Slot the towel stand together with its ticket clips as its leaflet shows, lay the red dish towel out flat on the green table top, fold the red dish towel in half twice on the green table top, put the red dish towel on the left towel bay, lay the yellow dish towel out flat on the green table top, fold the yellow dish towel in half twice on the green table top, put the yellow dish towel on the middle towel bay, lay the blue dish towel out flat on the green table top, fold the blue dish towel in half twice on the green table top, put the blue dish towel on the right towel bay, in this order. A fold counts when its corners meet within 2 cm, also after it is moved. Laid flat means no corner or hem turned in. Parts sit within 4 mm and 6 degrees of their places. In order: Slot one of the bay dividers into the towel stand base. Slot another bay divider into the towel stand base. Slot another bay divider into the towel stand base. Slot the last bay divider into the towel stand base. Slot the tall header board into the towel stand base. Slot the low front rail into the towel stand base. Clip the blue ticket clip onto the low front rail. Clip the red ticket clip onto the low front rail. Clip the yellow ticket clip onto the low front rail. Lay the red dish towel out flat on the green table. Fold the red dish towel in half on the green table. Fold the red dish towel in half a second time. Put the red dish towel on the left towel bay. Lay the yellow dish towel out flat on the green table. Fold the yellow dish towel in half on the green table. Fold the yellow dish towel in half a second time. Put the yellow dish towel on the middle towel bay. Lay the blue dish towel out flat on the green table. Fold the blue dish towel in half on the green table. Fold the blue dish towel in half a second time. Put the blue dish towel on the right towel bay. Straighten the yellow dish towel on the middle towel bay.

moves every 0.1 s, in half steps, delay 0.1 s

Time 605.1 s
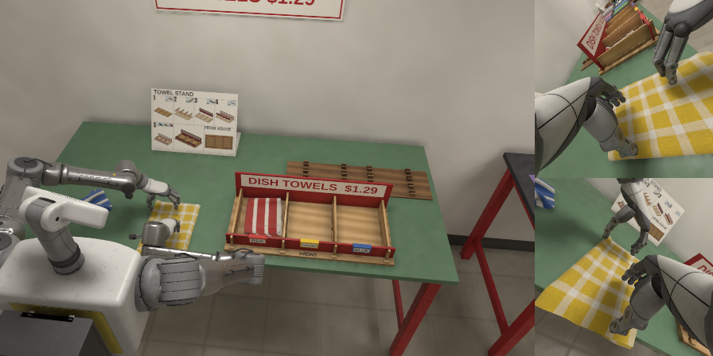C544 R411832498499600507512493599085t510500634i525602636m506602635r489602631e491796442 L398830539500600501402500479086t510500634i525398635m506397635r489398631e306740494

R519494479506498501500 L468488459499466497500
R516496477506498501500 L470494455502466497500
R515498478509500501500 L472496452505466496500
R514500480509500501500 L474498448505464496500
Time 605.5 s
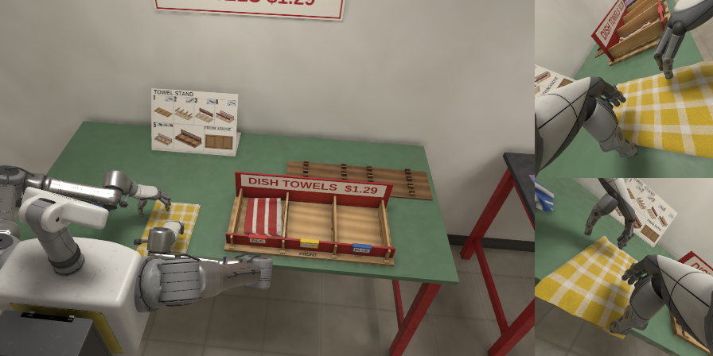C544 R415830494497599512512489599085t510501634i525602636m506602635r489602631e497796438 L392827531502600501411502455086t510500634i525398635m506397635r489398631e291747487

R514502480509500501500 L475500447506464494500e457564455
R512502479509500501500 L474502448506466494500e464562454
R512502479509500501500 L475502447506466494500
R512502479509500501500 L475502447505466496500
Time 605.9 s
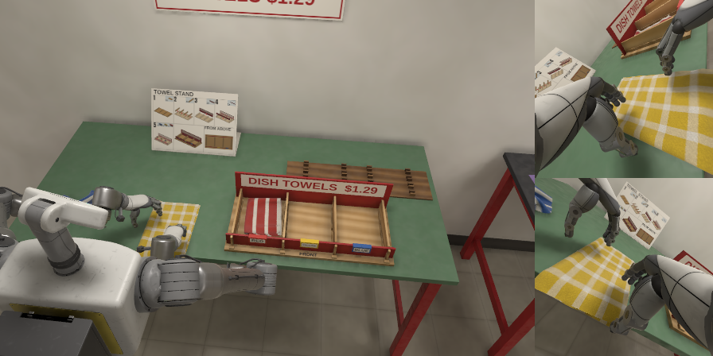C544 R418830490497598518512482598085t510501634i525602636m506602635r489602631e501797433 L387826520505600506425508434086t510500634i525398635m506397635r489398631e281761477

R512502479509500501500 L475502447505466496500
R512502479508498502500 L477502448506466494500
R512502479511498501500 L477504448507466495500
R510504478513500501500e517498475 L480508450510468494500e496560454
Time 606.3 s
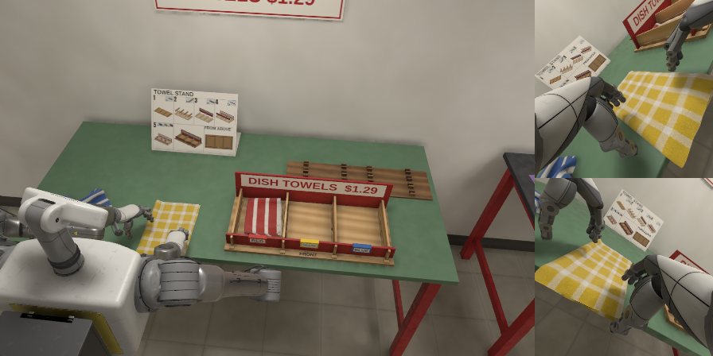C544 R420831487496597524512477597085t510501634i525602636m506602635r489602631e505798427 L382826510507599511441513420086t510500634i525398635m506397635r489398631e276774466

R507508479515500502500 L485514450515474490500e497562445
R505510480518498501500 L489520450519478488500e497568434
R503514479522498501500 L494524450521480484500e500570424
R503514479524498502500 L496526451523482483500e500564419
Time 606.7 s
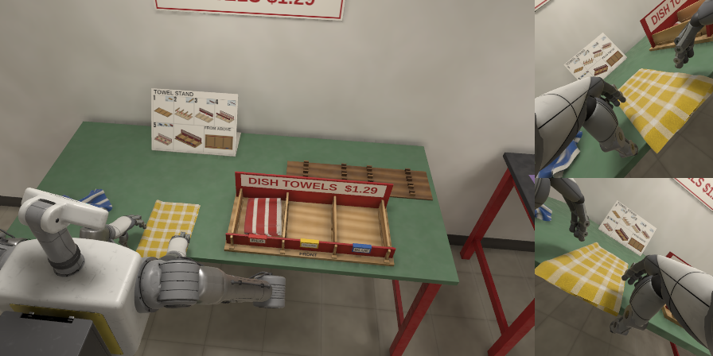C544 R422832483494593536511465593085t510501634i525602636m506602635r489602631e508799421 L379828498512596524463527411086t510500634i525398635m506397635r489398631e275787454

R503516479524498502500 L498530451525484484500e504562417
R501516478524496502500 L498530451526486483500e505554418
R502516480524496502500 L498530455526486483500e507548423
R501518482524498502500 L496530459527486485500e510540430
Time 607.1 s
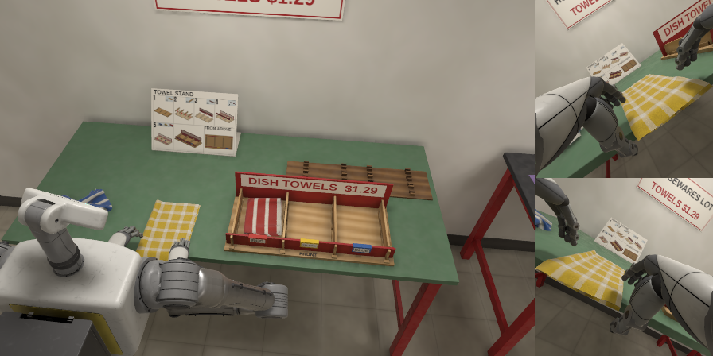C544 R422835479492585552510449585085t510501634i525602636m506602635r489602631e509800413 L379833489521588543478547415086t510500634i525398635m506397635r489398631e275800437

R501518487526498499500 L501528466529488486500e513532445
R499516490529498498500 L502526476530492487500
R497516498531498499500 L504524489531498490500
R494516503533498498500 L504520498532500493500
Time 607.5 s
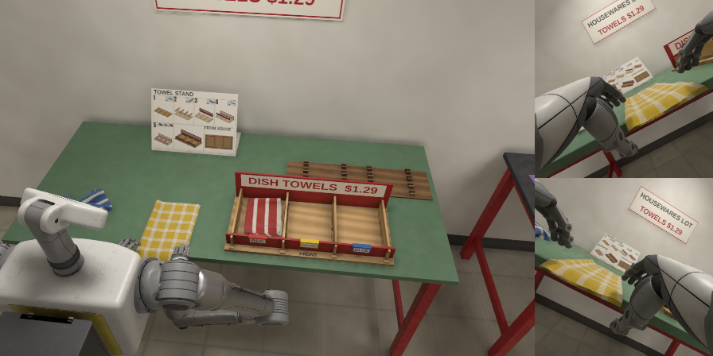C544 R423838477491573568509433574085t510501634i525602636m506602635r489602631e509802409 L380837482525574562491566426086t510500634i525398635m506397635r489398631e278806425

R493516505533496498500 L506520501533502494500
R495514504532496497500 L507518504533502494500
R497512510529498498500 L508512509528502495500
R498510515524498498500e480508523 L507510516521502496500
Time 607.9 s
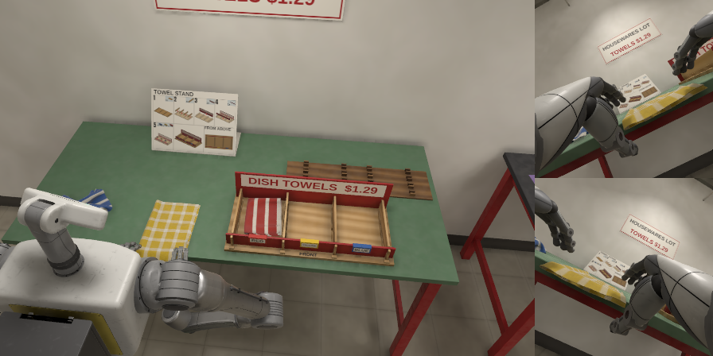C544 R421841478490555583506417555085t510501634i525602636m506602635r489602631e505805409 L381841483529555578494583445086t510500634i525398635m506397635r489398631e282809424

R499506522515498497500 L506506522515502497500
R500502528510500499500 L505502528510500499500
R502500529 L505500528507500500500
R501498526504500500500 L504500525
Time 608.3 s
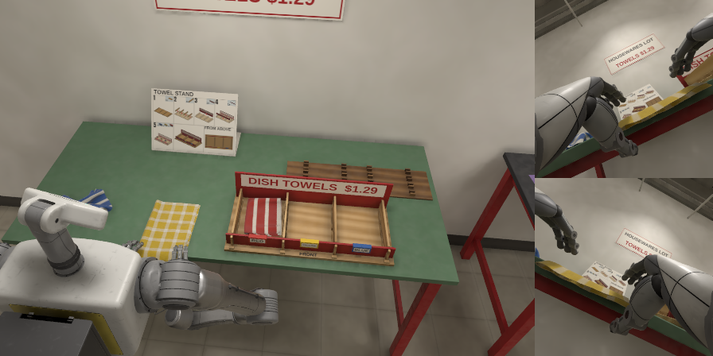C544 R421842483490543590505410544085t510501634i525602636m506602635r489602631e501807413 L383842488531544584495589456086t510500634i525398635m506397635r489398631e286810428

R501498519 L503498518503500499500
R500498512503500499500 L503498511e507498516
hold
hold
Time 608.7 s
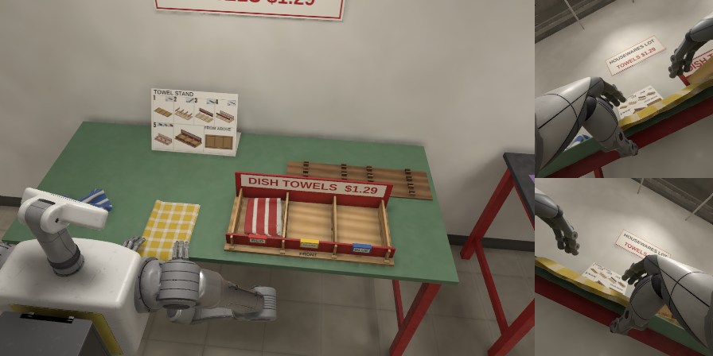C544 R421842488490541591505409541085t510501634i525602636m506602635r489602631e500806415 L383842492531541586495591458086t510500634i525398635m506397635r489398631e288810431

R501498498
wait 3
R500500500
R500502500
hold
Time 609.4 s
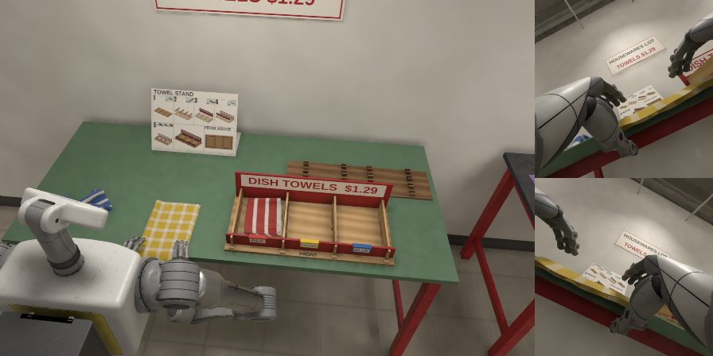C544 R421842488490541591505409541085t510501634i525602636m506602635r489602631e500806416 L383842493531542585495591458086t510500634i525398635m506397635r489398631e288810431

hold
hold
R500494496498500499500t501505500i500497500m500496500r500497500 L500498500t501496500i500505500m500504500r500504500
R499492495t501506500i500496500m500495500r500495500 L500496500t501494500i500506500m500505500r500506500
